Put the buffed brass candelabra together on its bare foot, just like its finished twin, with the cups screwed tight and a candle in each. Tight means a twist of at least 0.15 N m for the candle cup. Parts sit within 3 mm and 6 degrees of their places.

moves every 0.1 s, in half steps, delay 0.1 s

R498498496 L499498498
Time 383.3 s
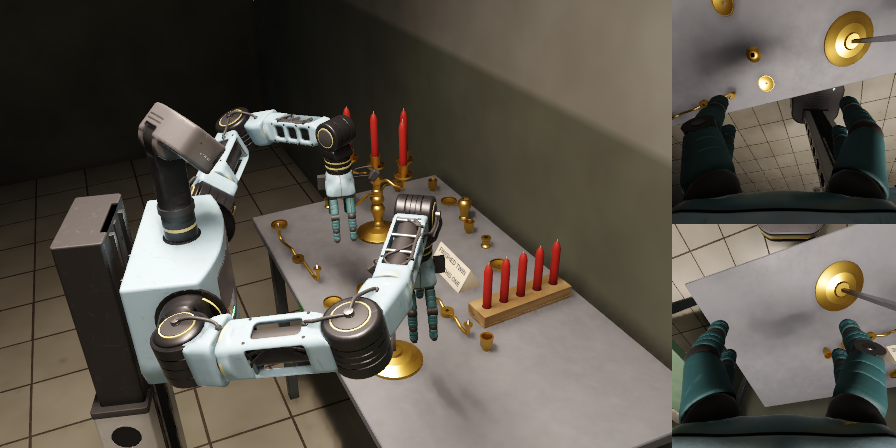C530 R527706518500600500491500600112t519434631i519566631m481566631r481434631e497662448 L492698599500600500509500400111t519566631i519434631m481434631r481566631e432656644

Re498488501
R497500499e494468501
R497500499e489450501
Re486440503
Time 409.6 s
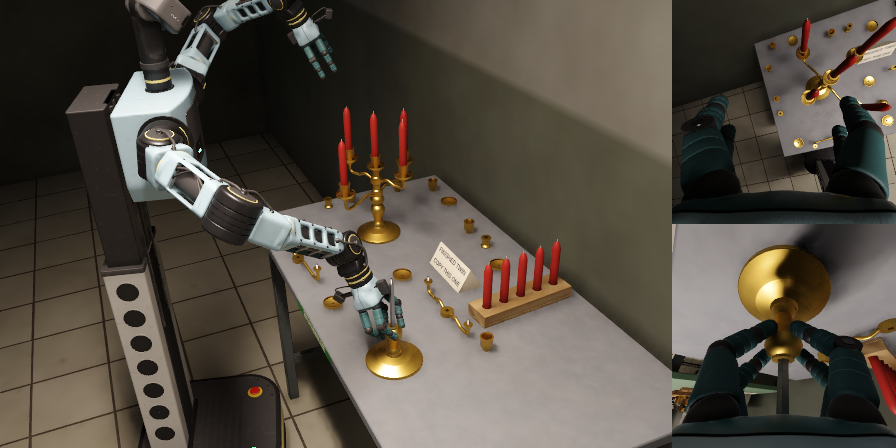C530 R515746557543588479541502591029t520476630i519521630m481525631r481475631e442653531 L485642730545588514508511401111t519566631i519434631m481434631r481566631e402620765

Rt499490501i500515501m500510501
Rt499498500i500505500m500503500r500496500
hold
Ri500499500r500501500
hold
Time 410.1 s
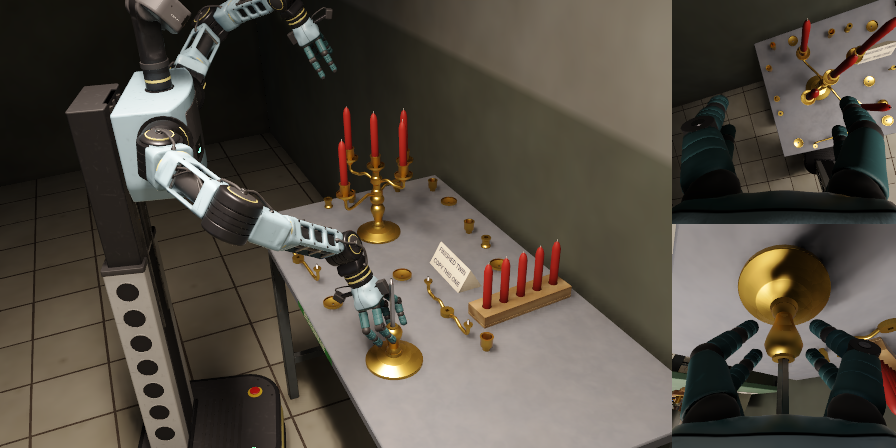C530 R515746557543588479541502591051t518466631i519534631m481533631r481467631e442653531 L485642730544588514508511401111t519566631i519434631m481434631r481566631e402620765

Ri500499500
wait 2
R497480499t500498500i500501500m500502500r500498500
R497458499
R498422501500502500500t500499500e483464482
R499392503499504498500i500501500
R497368506498508496500
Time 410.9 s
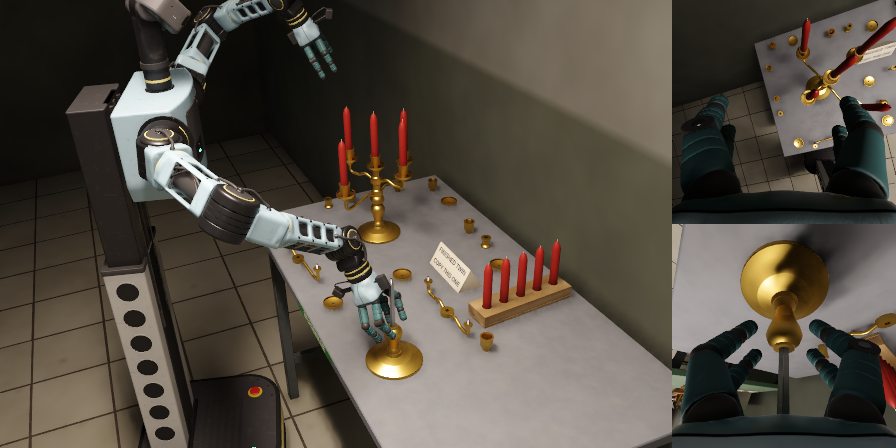C530 R515739557543588479542501591053t518465631i519534631m481535631r481465631e440649529 L485642730544589514508511401111t519566631i519434631m481434631r481566631e402620765

R496356509497510495500
R494350517496512493500
R492354527495514491500
R490372544495514491500
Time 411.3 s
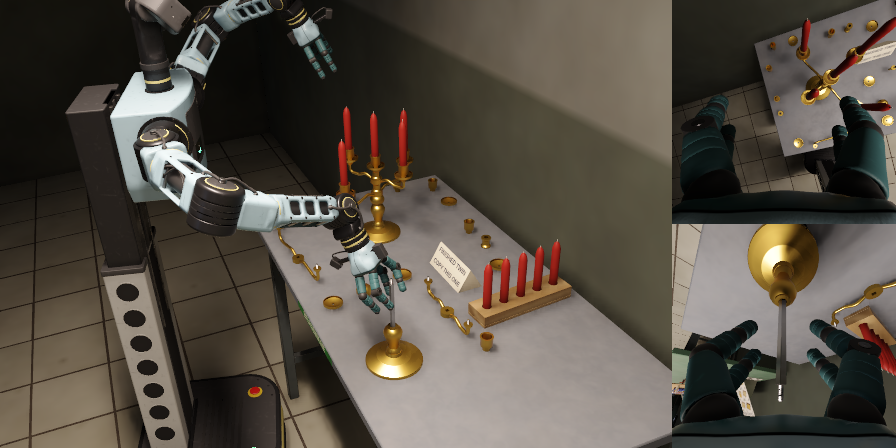C530 R515718559544586476546501589053t518465631i519535631m481535631r481465631e435643525 L485642730544589514508511401111t519566631i519434631m481434631r481566631e402620765

R488400561496512493500e527470520
R484446579496512493500e546474534
R482492592496512493500e563490548
R482534604496512493500e575506562
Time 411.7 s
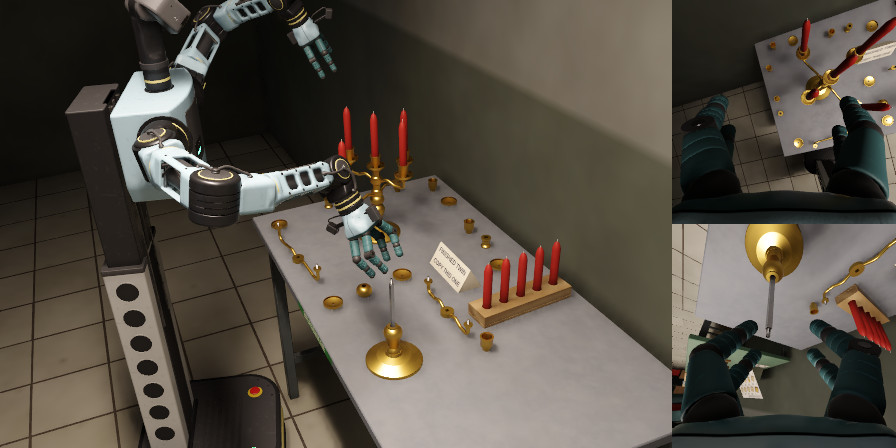C530 R513704568546584471552501585053t518465631i519535631m481535631r481465631e440639529 L485642730545588514508511401111t519566631i519434631m481434631r481566631e402620765

R478562613496514493500e587522580
R477578620496514493500e591530596
R476584623495514491500
R474588624495514491500
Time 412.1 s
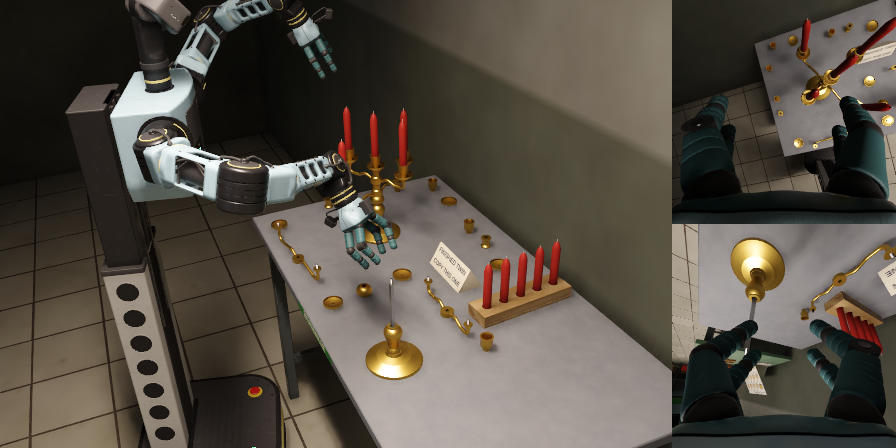C530 R511713585547581465558501581053t518465631i519535631m481535631r481465631e454643542 L485642730544588514508511401111t519566631i519434631m481434631r481566631e402620765

R474588624495514491500
R473590622495514491500
R474592619495512491500
R477598611495512491500e527574636
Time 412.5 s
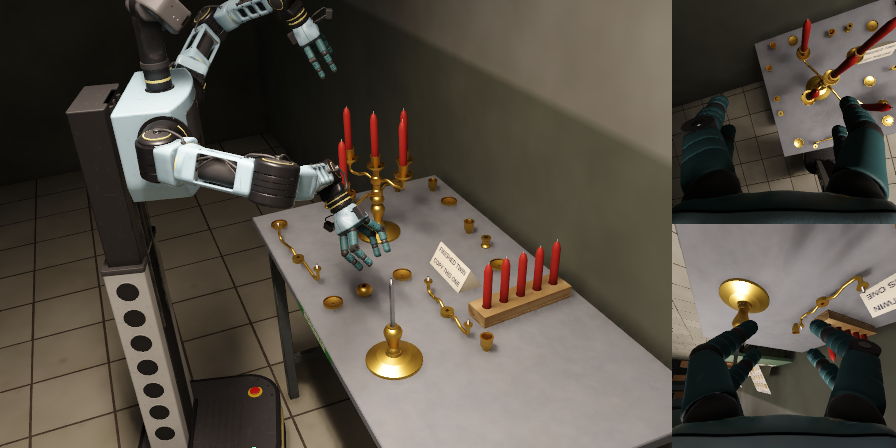C530 R507726604547578459565501576053t518465631i519535631m481535631r481465631e463653562 L485642730544588514508511401111t519566631i519434631m481434631r481566631e402620765

R479600598496512493500e512574630
R483590573496510493500
R488574548
R492548523500504496500
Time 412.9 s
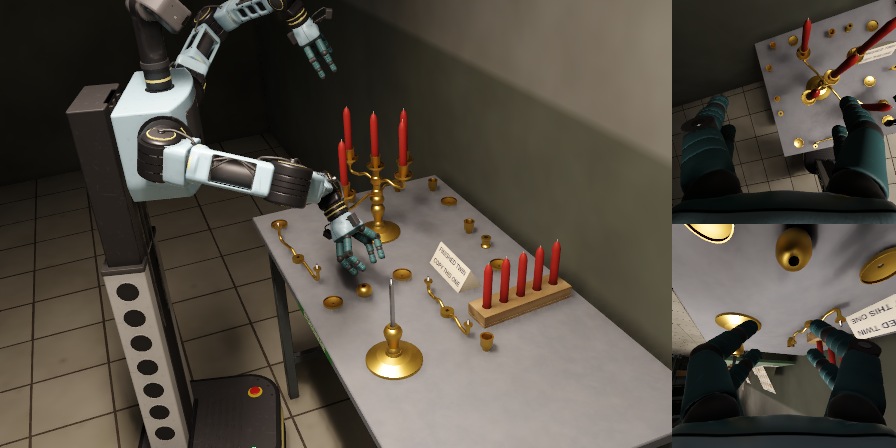C530 R505741618547575453570501572053t518465631i519535631m481535631r481465631e465663579 L485642731544589514508511401111t519566631i519434631m481434631r481566631e402620765

R495526507
R498510501502500499500
hold
R499500498
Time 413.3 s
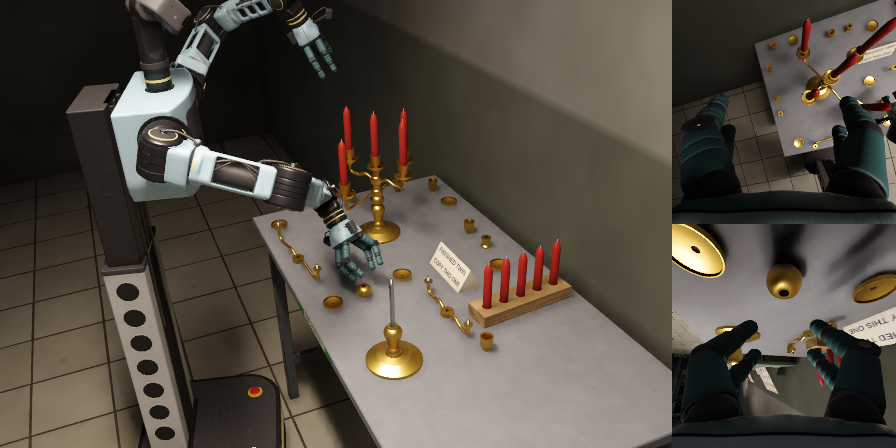C530 R504746620548574452571500571053t518465631i519535631m481535631r481465631e464666582 L485642730545588514508511401111t519566631i519434631m481434631r481566631e402620765

hold
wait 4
R500500496
hold
hold
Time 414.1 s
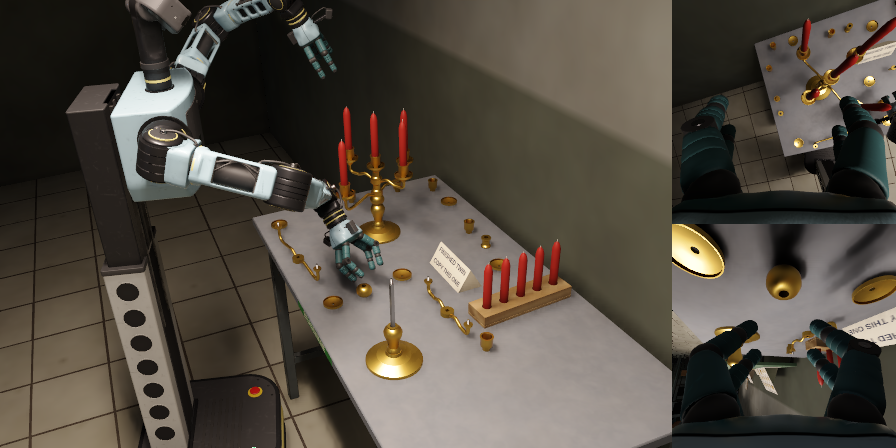C530 R504746620548574453571500571053t518465631i519535631m481535631r481465631e464666581 L485642730545589514508511401111t519566631i519434631m481434631r481566631e402620765

hold
hold
R499518498
R499536498
R498558501
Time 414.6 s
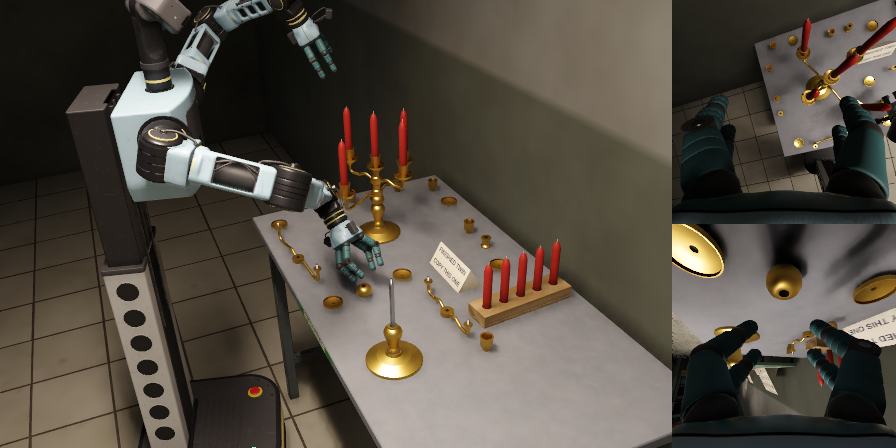C530 R504747620547574453571500571053t518465631i519535631m481535631r481465631e464667582 L485642730545589514508511401111t519566631i519434631m481434631r481566631e402620765

R497568499
R498566501500500500500
R499556498
R497536499
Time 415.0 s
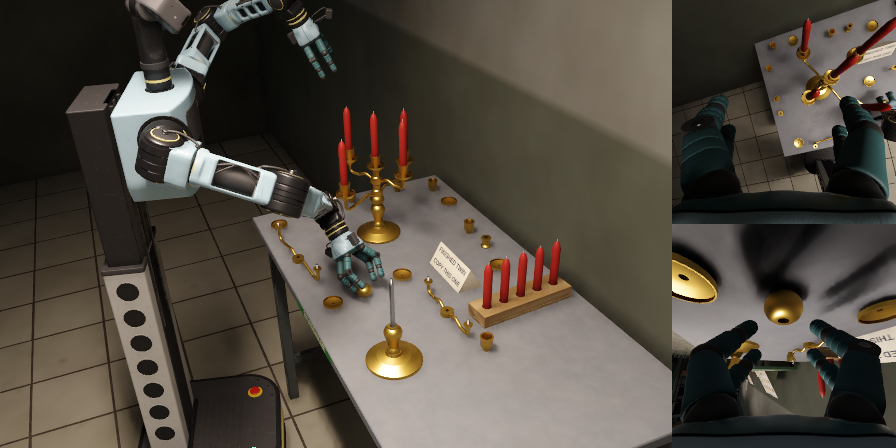C530 R505757620547574452571500571053t518465631i519535631m481535631r481465631e461673586 L485642730544589514508511401111t519566631i519434631m481434631r481566631e402620765

hold
hold
hold
hold
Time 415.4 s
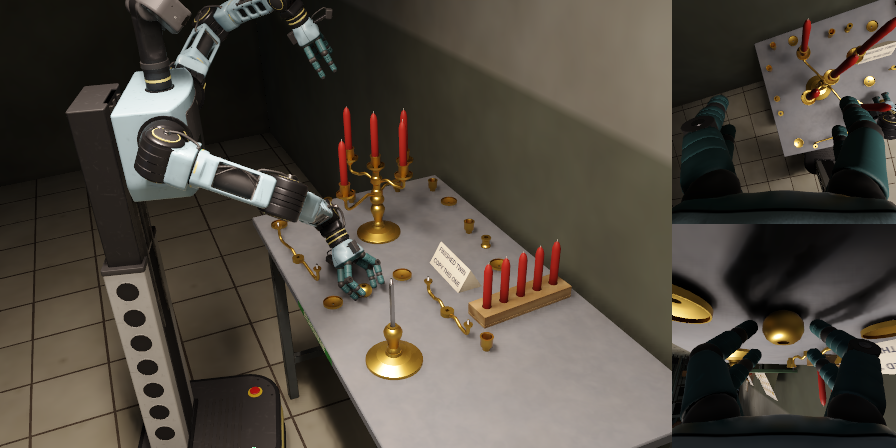C530 R504760620547574452571500571053t518465631i519535631m481535631r481465631e460674587 L485642730545589514508511401111t519566631i519434631m481434631r481566631e402620765

Rt500505500i500495500m500495500r500505500
hold
Rt500505500i500495500m500495500r500505500
Rt500505500i500495500m500495500r500505500
Rt500505500i500495500m500495500r500505500
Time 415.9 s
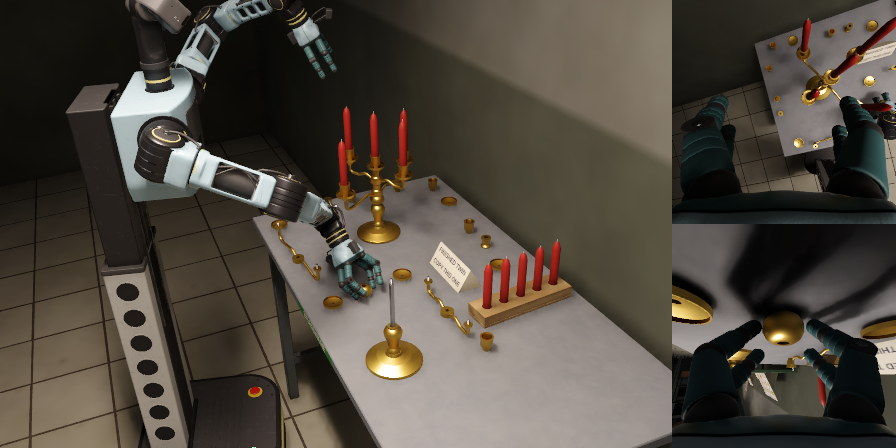C530 R504760620547574452571500571044t518470631i519530631m481530631r481470631e460674587 L485642730545589514508511401111t519566631i519434631m481434631r481566631e402620765

Rt500505500i500495500m500495500r500505500
Rt500502500i500495500m500495500r500505500
Rt500499500i500499500m500495500r500505500
Rm500495500r500505500
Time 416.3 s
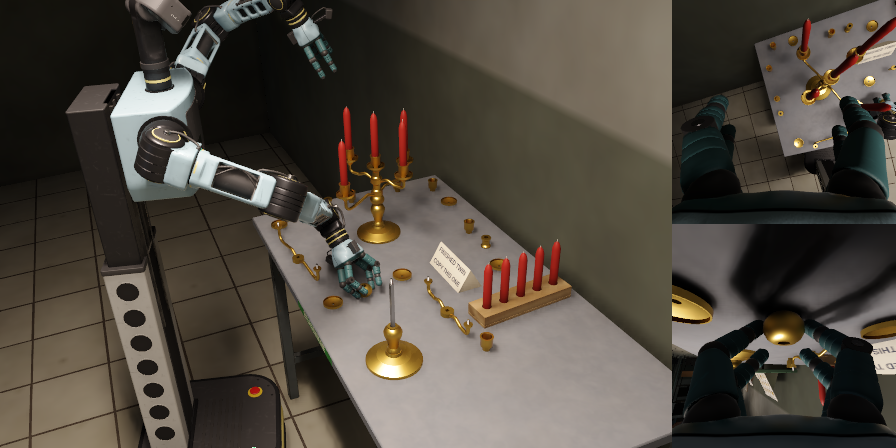C530 R504760620547574453571500571037t518474631i519526632m481525631r481475631e460674587 L485642730545589514508511401111t519566631i519434631m481434631r481566631e402620765

Rm500495500r500505500
Rm500495500r500505500
Rt500501500m500495500r500505500
Rm500495500r500505500
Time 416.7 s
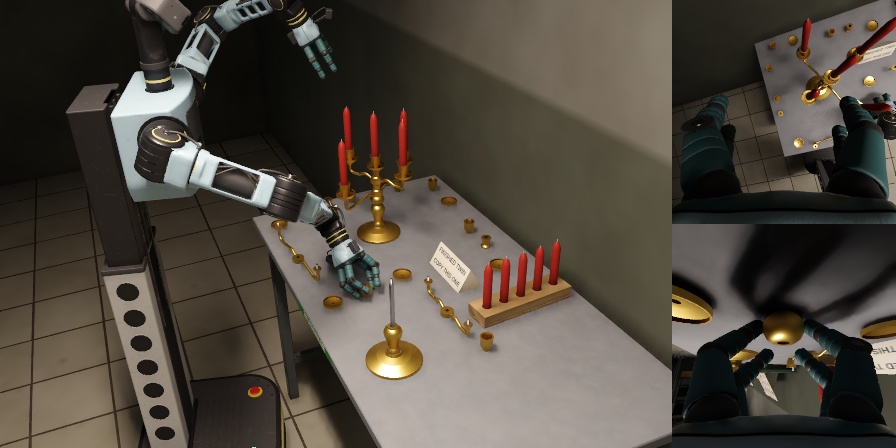C530 R504760620547574453571500571038t518473631i519527632m481519631r481481631e460674587 L485642730544589514508511401111t519566631i519434631m481434631r481566631e402620765

Rm500495500r500505500
Rm500495500r500505500
Rm500495500r500505500
Rm500495500r500505500
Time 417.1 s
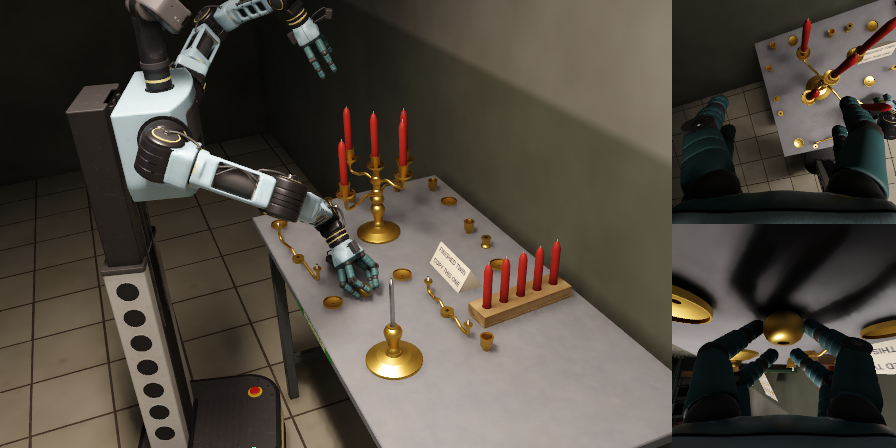C530 R504760620547574452571500571038t518473631i519527632m481513631r481487631e460674587 L485642730545589514508511401111t519566631i519434631m481434631r481566631e402620765

Rm500495500r500505500
Rm500495500r500505500
Rm500495500r500505500
Rt500506499i500490498m500493497r500507497
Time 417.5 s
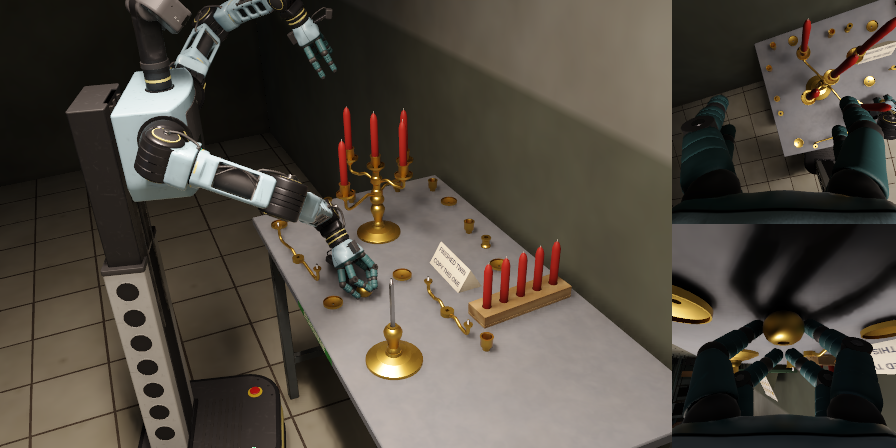C530 R504760620547574452571500571038t518473631i519527632m481508631r481493631e460674587 L485642730545589514508511401111t519566631i519434631m481434631r481566631e402620765

Rt500518494i500472490m500477486r500522486
Rt500529488i500458478m500465472r500535473
Rt500531485i500455473m500462467r500537468
R499496498i500454472r500537468
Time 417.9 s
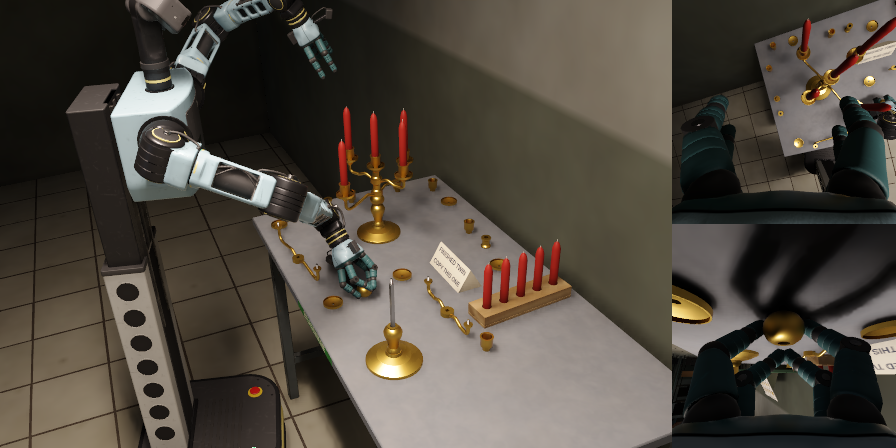C530 R504760620547574452571500571032t518476630i519525631m481505630r481495630e460674587 L485642730544589514508511401111t519566631i519434631m481434631r481566631e402620765

R499482498
R498460496t500529487e513474491
R499426494e521454475
R499396489e526436460
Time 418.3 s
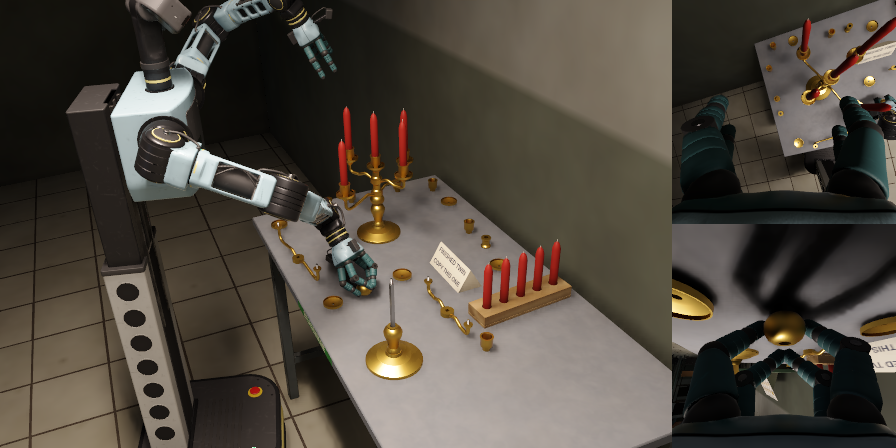C530 R504757620547574453571500571032t518477630i519525631m481505630r481496630e462671585 L485642730545589514508511401111t519566631i519434631m481434631r481566631e402620765

R503372480
R506362469
R508360452
R511366437
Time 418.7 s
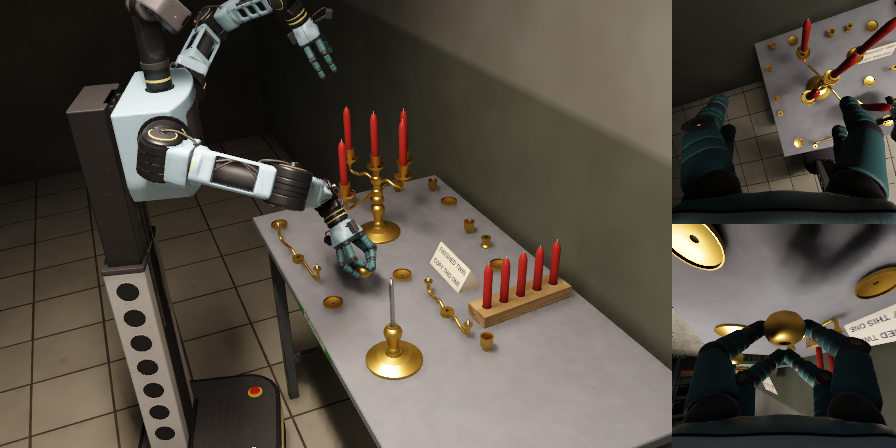C530 R505739618548574453570500571032t518477630i519525631m481505630r481496630e465660575 L485642730545589514508511401111t519566631i519434631m481434631r481566631e402620765

R515378419e495424412
R519390403e484428404
R523402389e473430396
R523410380
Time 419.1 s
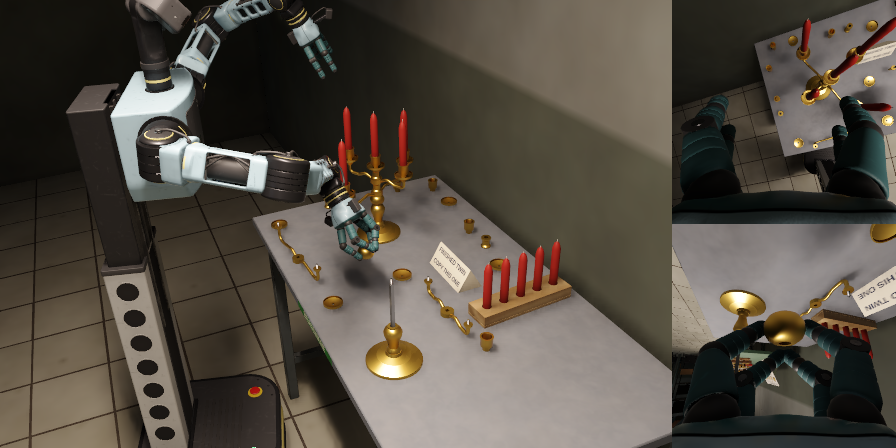C530 R508721606548574453570500571032t518477630i519525631m481505630r481496630e464649561 L485642730545589514508511401111t519566631i519434631m481434631r481566631e402620765

R525416375
R524418373
R524420373
R525420375e435466415
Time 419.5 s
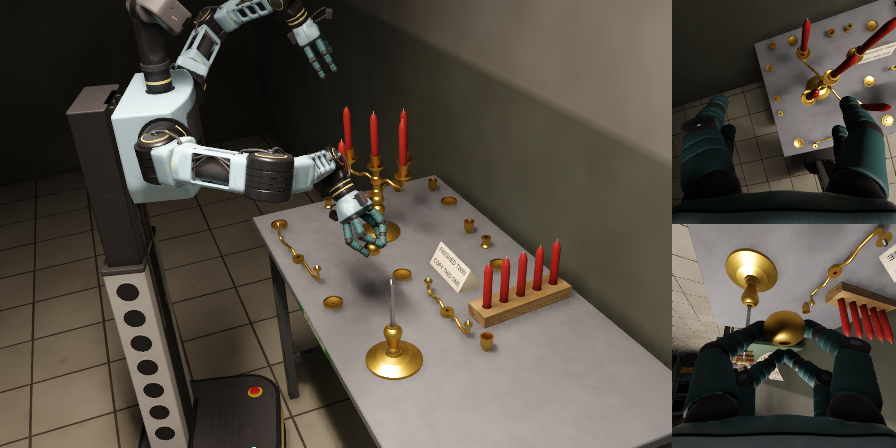C530 R512708587547574453570500571032t518477630i519525631m481505630r481496630e455642544 L485642730545589514508511401111t519566631i519434631m481434631r481566631e402620765

R525420375e433470423
R526424376e432474430
R525438379e435486440
R521456388e440494449
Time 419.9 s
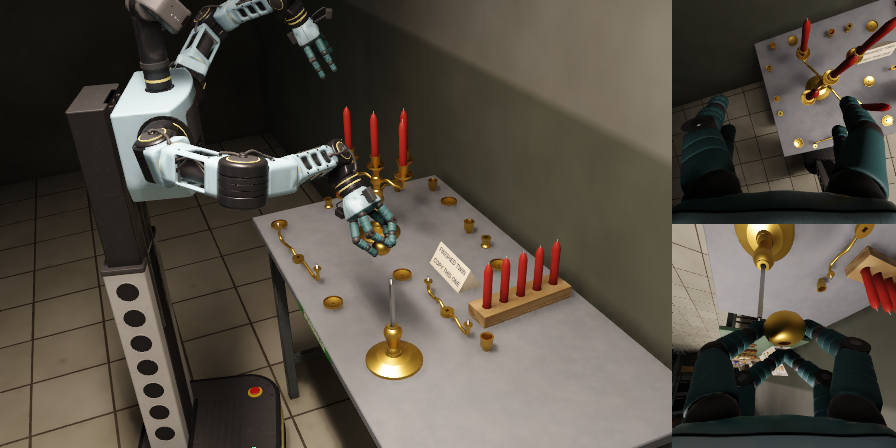C530 R516696568547575453571500571032t518477630i519525631m481505630r481496630e445637533 L485642730545588514508511401111t519566631i519434631m481434631r481566631e402620765

R516484413e459498468
R509504442e476504481
R504514470
hold
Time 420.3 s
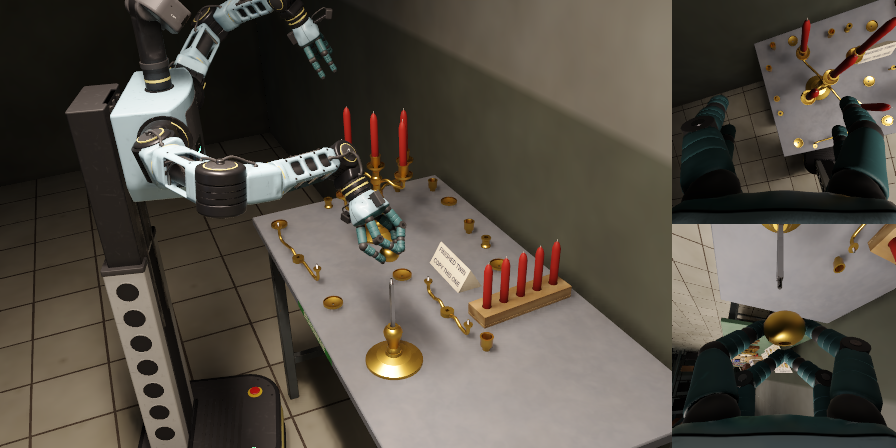C530 R519694555547574453571500571032t518477630i519525631m481505630r481496630e439638528 L485642730544588514508511401111t519566631i519434631m481434631r481566631e402620765

hold
hold
hold
hold
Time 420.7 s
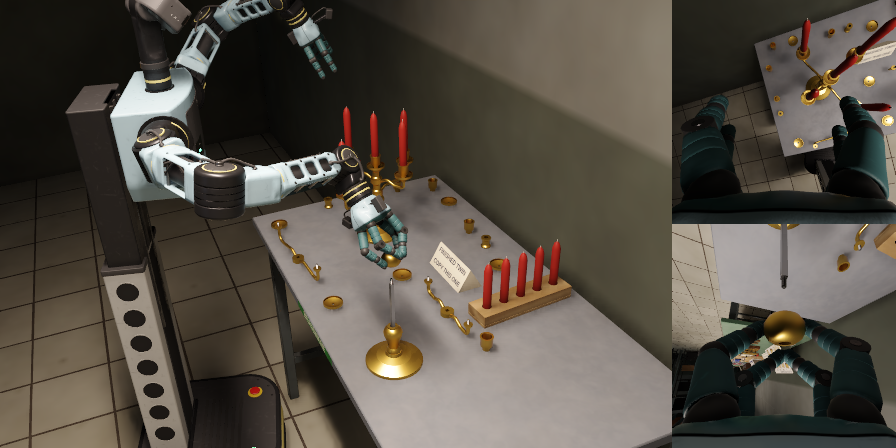C530 R519695554547574452571500571032t518477630i519525631m481505630r481496630e439638528 L485642730544589514508511401111t519566631i519434631m481434631r481566631e402620765

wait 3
R496498502
hold
hold
R496512502504500498500
R496526500505500497500
R496540500507500496500
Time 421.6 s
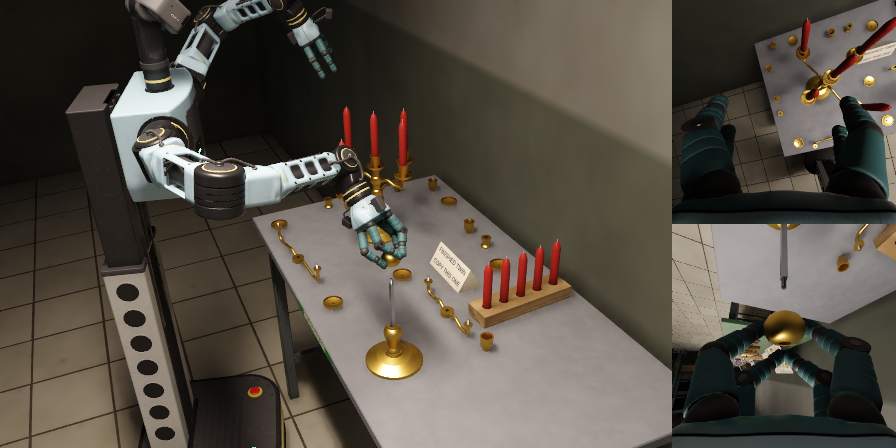C530 R519695554547574453571500571032t518477630i519525631m481505630r481496630e439639528 L485642730544589514508511401111t519566631i519434631m481434631r481566631e402620765

R497544499
R497542499
R497536499t500528488i500454471
R496540502
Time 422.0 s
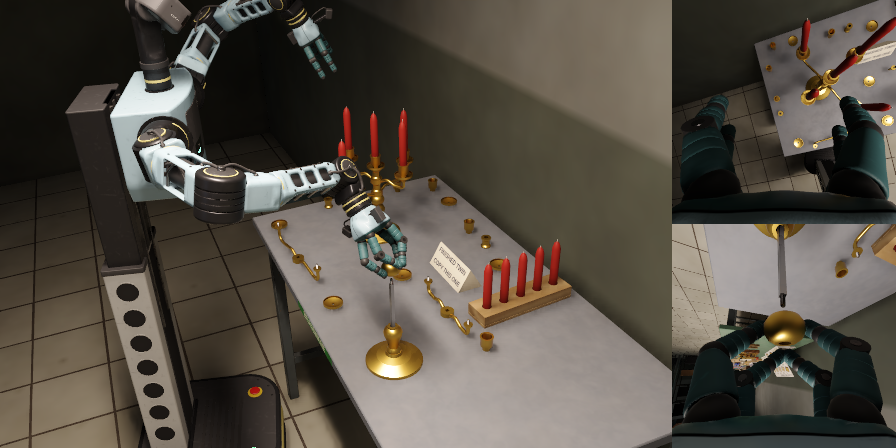C530 R519702554548575455571497570032t518477630i519525631m481505630r481496630e439641528 L485642730545588514508511401111t519566631i519434631m481434631r481566631e402620765

R496550502
R498570501
R497590499
R497604499e525530521
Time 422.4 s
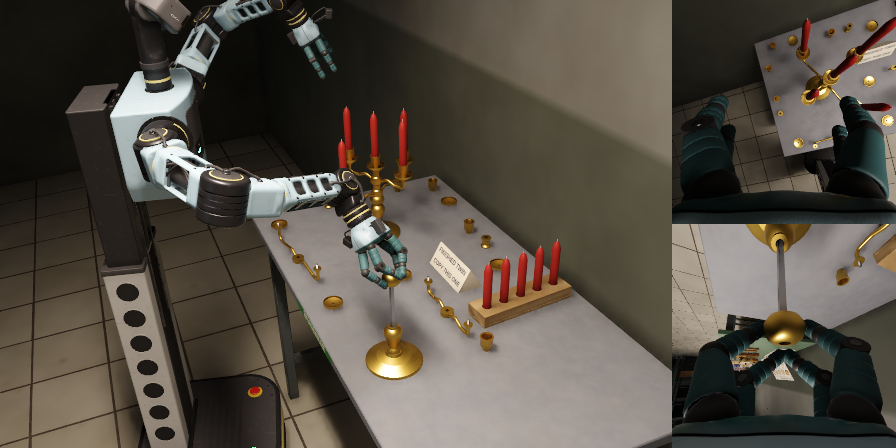C530 R519711554548575455571497570032t518477630i519525631m481505630r481496630e441644529 L485642730545588514508511401111t519566631i519434631m481434631r481566631e402620765

R498610501e527532524
R496604502e529534528
R496592502e526534527
R496568502
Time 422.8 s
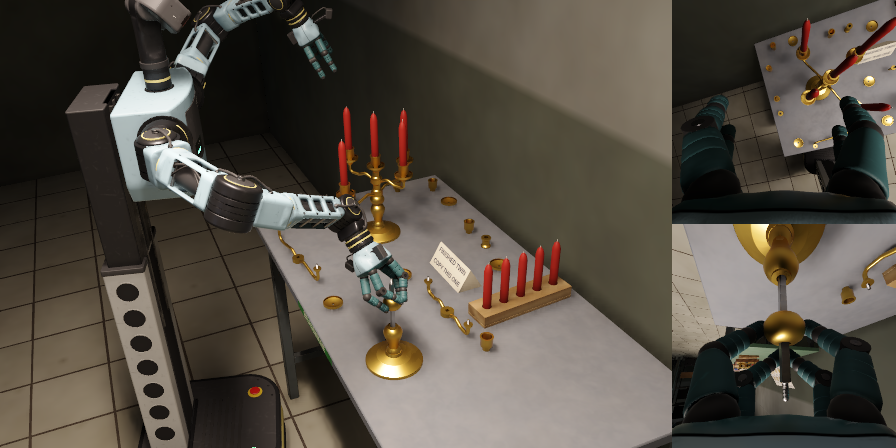C530 R519727554548575454571497570032t518477630i519525631m481505630r481496630e445649533 L485642730545588514508511401111t519566631i519434631m481434631r481566631e402620765

R496546500
R497524499
hold
hold
